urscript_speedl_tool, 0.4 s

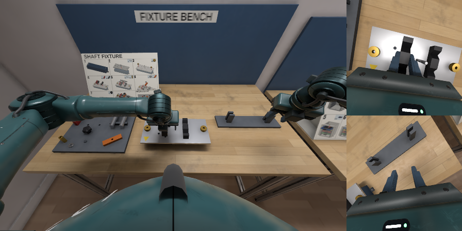R 398 339 321, 17 91 37, 92 -1 -40, 38. L -36 409 344, 1 89 45, 100 0 -1, 23. Base. Head 0 46. Camera 492, 0 72 70, 100 0 0

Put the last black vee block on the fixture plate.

speedl(in_tool([0.000, 0.000, 0.000, 0.00, 0.00, 0.00]), a=5) # right
rq_move(166) # right
speedl(in_tool([-0.004, 0.003, 0.010, 0.01, -0.02, -0.02]), a=5) # left
rq_move(254) # left
set_base([0.000, 0.000, 0.000])
set_head([0.00, 0.00])
